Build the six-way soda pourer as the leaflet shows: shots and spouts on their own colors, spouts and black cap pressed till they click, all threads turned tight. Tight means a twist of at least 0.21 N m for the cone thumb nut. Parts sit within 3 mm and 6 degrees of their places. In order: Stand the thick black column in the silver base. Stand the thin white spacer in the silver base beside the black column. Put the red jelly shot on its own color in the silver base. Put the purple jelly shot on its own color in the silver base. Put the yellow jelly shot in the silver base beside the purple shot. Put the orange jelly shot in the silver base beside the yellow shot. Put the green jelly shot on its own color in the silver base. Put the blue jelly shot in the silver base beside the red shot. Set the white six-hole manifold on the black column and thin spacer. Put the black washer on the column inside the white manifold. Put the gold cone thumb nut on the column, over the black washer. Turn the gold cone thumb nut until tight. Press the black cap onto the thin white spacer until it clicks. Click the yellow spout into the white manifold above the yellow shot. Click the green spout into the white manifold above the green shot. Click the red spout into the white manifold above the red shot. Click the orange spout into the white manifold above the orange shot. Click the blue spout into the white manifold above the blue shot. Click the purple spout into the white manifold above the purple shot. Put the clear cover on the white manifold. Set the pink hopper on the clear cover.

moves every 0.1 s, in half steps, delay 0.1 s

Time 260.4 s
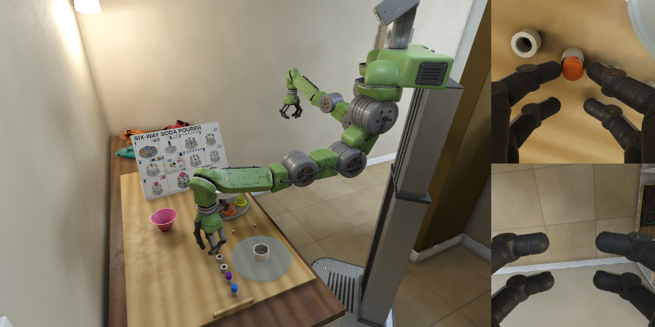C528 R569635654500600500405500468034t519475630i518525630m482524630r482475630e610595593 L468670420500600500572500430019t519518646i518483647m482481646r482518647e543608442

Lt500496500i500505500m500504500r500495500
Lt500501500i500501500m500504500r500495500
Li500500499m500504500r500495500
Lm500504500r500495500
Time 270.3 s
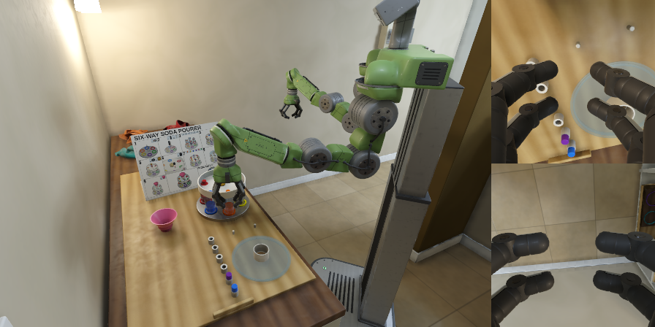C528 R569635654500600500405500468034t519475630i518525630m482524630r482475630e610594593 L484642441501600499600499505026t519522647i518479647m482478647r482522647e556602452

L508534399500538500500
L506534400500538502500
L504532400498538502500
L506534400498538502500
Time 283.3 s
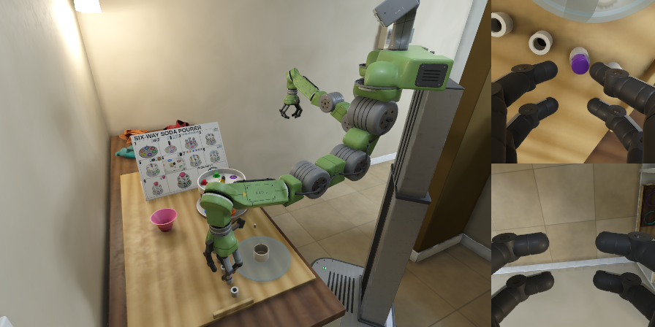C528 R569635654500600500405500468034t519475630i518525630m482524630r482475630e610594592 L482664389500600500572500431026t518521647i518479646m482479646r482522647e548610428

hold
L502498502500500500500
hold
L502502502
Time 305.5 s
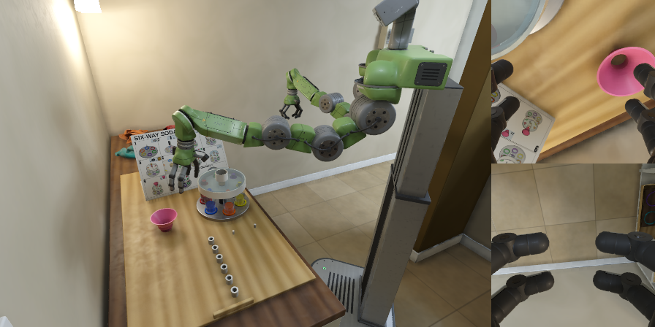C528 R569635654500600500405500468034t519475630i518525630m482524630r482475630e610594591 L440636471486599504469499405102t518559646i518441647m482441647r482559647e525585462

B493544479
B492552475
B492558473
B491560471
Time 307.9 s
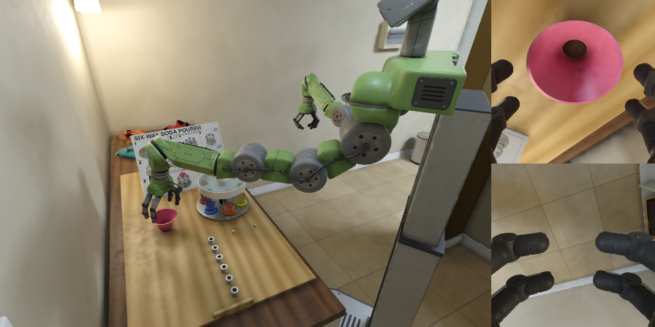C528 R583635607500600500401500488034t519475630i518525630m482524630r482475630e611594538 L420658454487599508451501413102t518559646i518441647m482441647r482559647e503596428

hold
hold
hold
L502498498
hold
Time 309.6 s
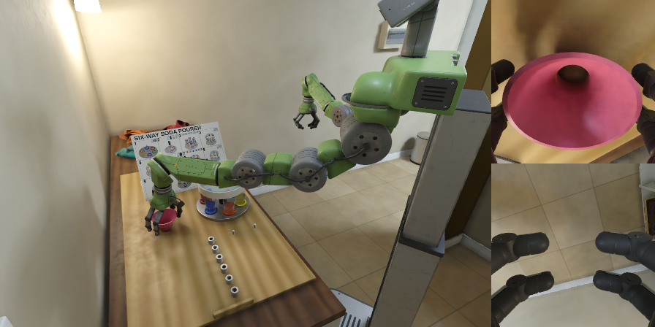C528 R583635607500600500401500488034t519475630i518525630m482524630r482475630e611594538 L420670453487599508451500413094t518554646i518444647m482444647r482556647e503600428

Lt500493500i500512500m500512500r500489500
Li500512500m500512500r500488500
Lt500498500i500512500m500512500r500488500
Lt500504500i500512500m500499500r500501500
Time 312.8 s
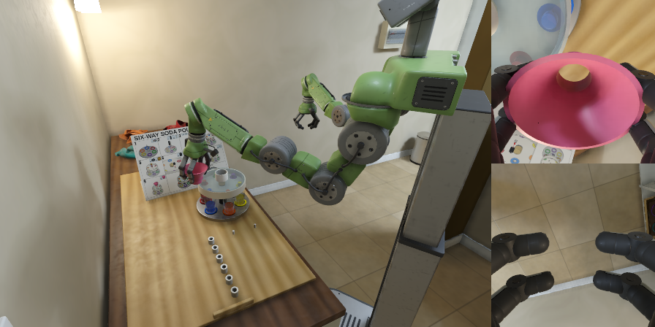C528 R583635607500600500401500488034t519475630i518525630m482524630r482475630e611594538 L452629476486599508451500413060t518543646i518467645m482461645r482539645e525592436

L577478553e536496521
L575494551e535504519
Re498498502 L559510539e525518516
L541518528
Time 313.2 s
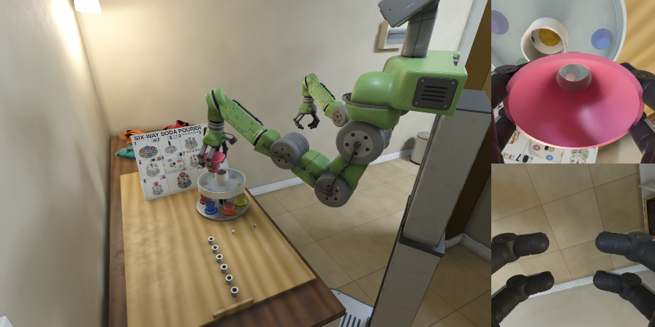C528 R583635607500600500401500488034t519475630i518525630m482524630r482475630e611594538 L468624487486599508451500413060t518543646i518467645m482461645r482539645e534591439

L522514513
hold
hold
hold
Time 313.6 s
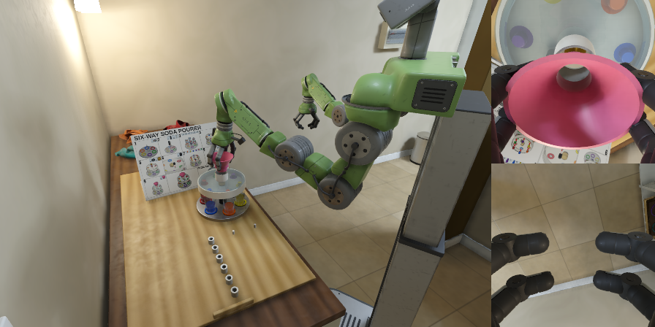C528 R583635607500600500401500488034t519475630i518525630m482524630r482475630e611594538 L474627491487599508451500413060t518543646i518467645m482461645r482539645e537594440

hold
hold
L499500496
hold
hold
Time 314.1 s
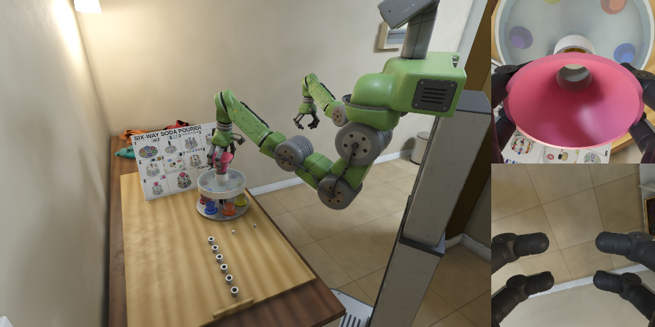C528 R583635607500600500401500488034t519475630i518525630m482524630r482475630e611594538 L474627491487599508451500413060t518543646i518467645m482461645r482539645e537594440

hold
L499508496500500502500
L499518496
L500522498500500502500
L500520498
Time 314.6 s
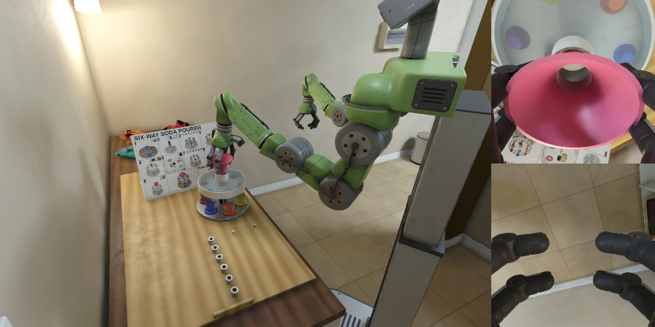C528 R583635607500600500401500488034t519475630i518525630m482524630r482475630e611594538 L473629491486599508451500413060t518543646i518467645m482461645r482539645e537595440

L502520498
L502518498
L501510496
hold
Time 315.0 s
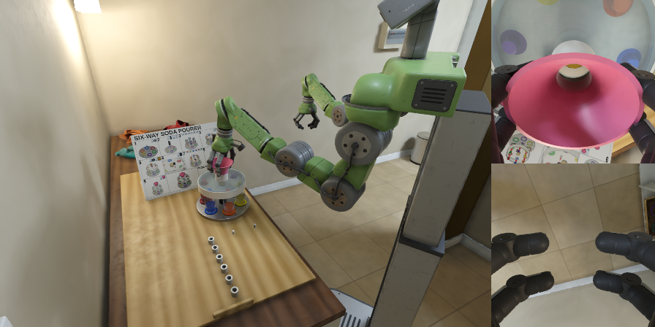C528 R583635607500600500401500488034t519475630i518525630m482524630r482475630e611594538 L473634491486599507451499413060t518543646i518467645m482461645r482539645e538599440

hold
L500502498
hold
Lt500495500i500506500m500511500r500490500
Lt500498500i500502500m500504500r500496500
Lt500501500i500499500m500500501r500501500
Lt500501500i500499500m500499500
Lt500502500i500499500r500501500
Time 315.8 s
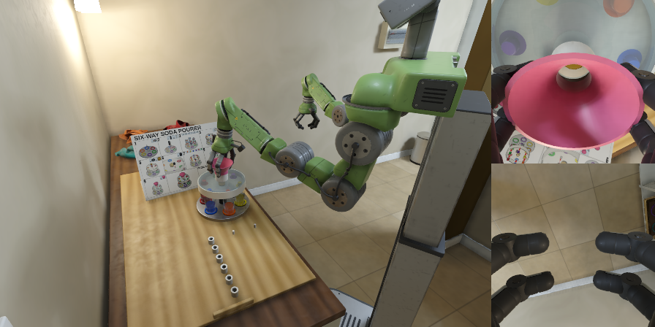C528 R583635607500600500401500488034t519475630i518525630m482524630r482475630e611594538 L473634491486599508451500413063t519544646i518465645m482458646r482541645e538599440

Lt500502500i500498500m500499500r500501500
Lt500505500i500493500m500495500r500506500
Lt500511500i500481500m500488500r500512500
Lt500516500i500479501m500482500r500517501
Lt500510501m500488501r500512501
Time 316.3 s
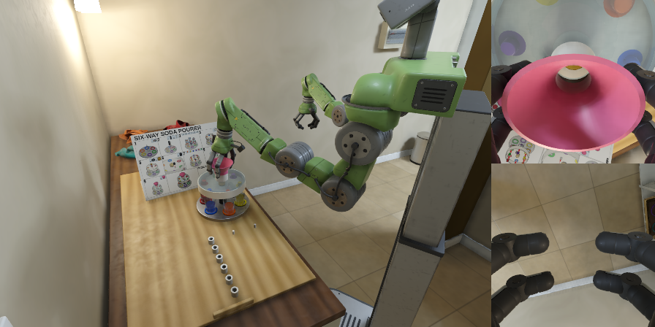C528 R583635607500600500401500488034t519475630i518525630m482524630r482475630e611594538 L473634491486599507451500413078t519551646i518457646m482453646r482547646e538599440

Lt500503500m500494500
Lr500501500
hold
hold
L501494496
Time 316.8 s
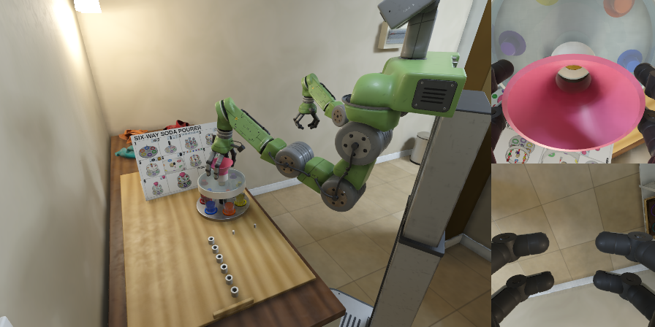C528 R583635607500600500401500488034t519475630i518525630m482524630r482475630e611594538 L473634491486599507451500413102t519559646i518442647m482441646r482559647e538599440

L501472496
L501448496
L499424494
L496416490
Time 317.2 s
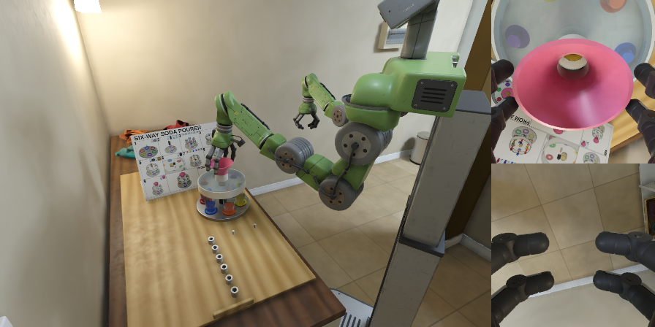C528 R583635607500600500401500488034t519475630i518525630m482524630r482475630e611594538 L473627491486599508451500413102t519559646i518442647m482441646r482559647e538595440

L484432476500500498500
L471458458
L459484436497500496500
L451502419497500494500
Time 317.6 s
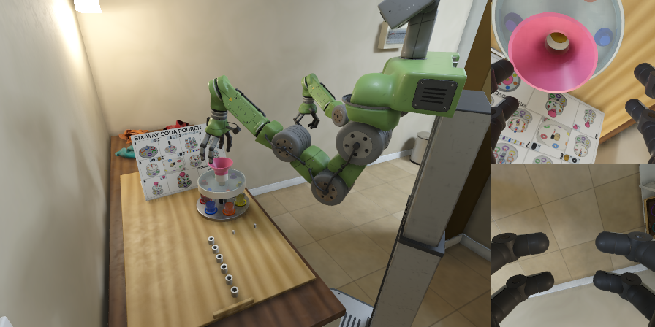C528 R583635607500600500401500488034t519475630i518525630m482524630r482475630e611594538 L469614485487599507451500413102t519559646i518442647m482441646r482559647e534585440

L449512409497500494500
L451514407497500496500
L455512406497500496500
L461512405497500496500
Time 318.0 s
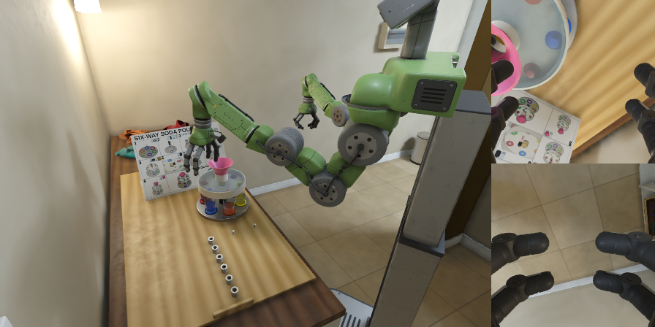C528 R583635607500600500401500488034t519475630i518525630m482524630r482475630e611594538 L456617464491599505451500413102t519559646i518442647m482441646r482559647e527584431

L464514402497500496500
L468514400497500496500
L472512399497500496500
L476514401495500497500
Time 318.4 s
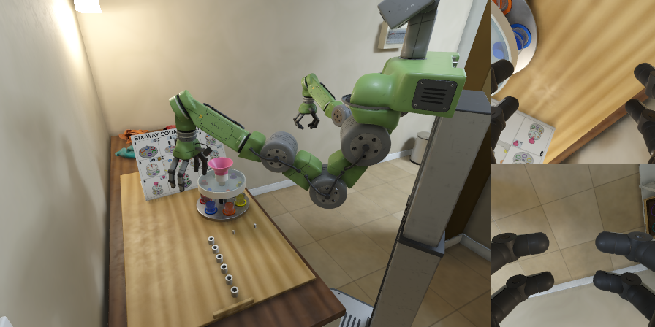C528 R583635607500600500401500488034t519475630i518525630m482524630r482475630e611594538 L449620442495600504451501413102t519559646i518442647m482441646r482559647e523585422

L480512400495500497500
L486512399497500494500
L490512398497500496500
L493512404497498496500
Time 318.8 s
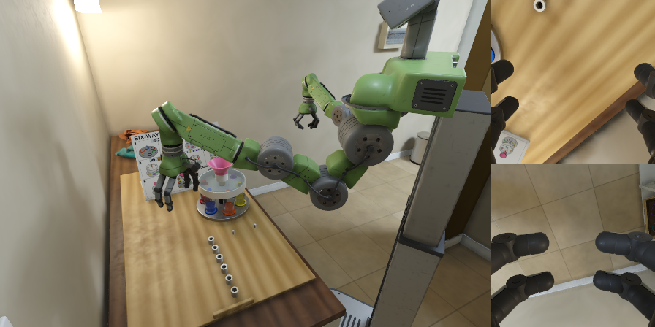C528 R583635607500600500401500488034t519475630i518525630m482524630r482475630e611594538 L446623423498600502451501413102t519559646i518442647m482441646r482559647e520585416

L496508422
L499506443498500498500
L502504471
L503500491
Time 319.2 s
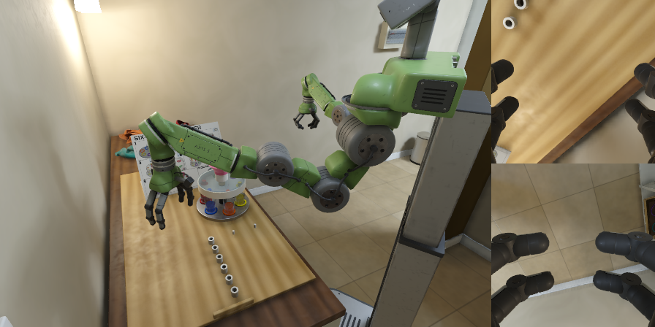C528 R583635607500600500401500488034t519475630i518525630m482524630r482475630e611594538 L444625408500600501451501413102t519559646i518442647m482441646r482559647e518586409

L504498499498500500500
hold
hold
hold
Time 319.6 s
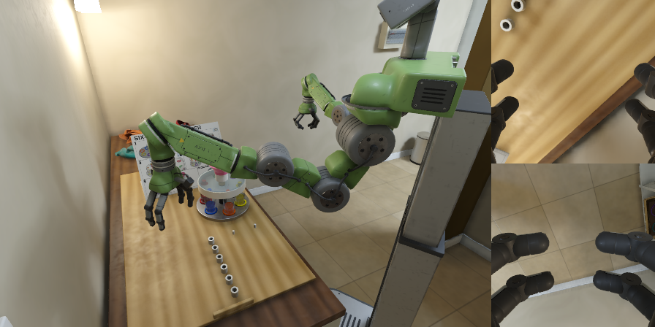C528 R583635607500600500401500488034t519475630i518525630m482524630r482475630e611594538 L445625408500600500451500413102t519559646i518442647m482441646r482559647e518586408

hold
hold
hold
hold
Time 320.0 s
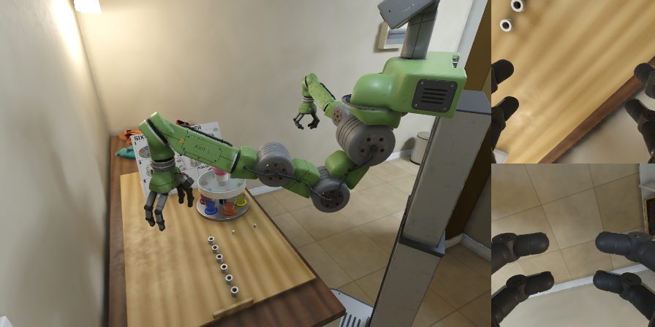C528 R583635607500600500401500488034t519475630i518525630m482524630r482475630e611594538 L444625408500600500451500413102t519559646i518442647m482441646r482559647e518586408

hold
hold
hold
hold
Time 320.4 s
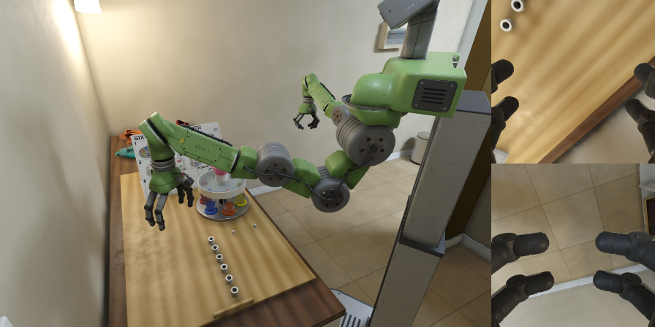C528 R583635607500600500401500488034t519475630i518525630m482524630r482475630e611594538 L444625408500600500451500413102t519559646i518442647m482441646r482559647e518586408

done
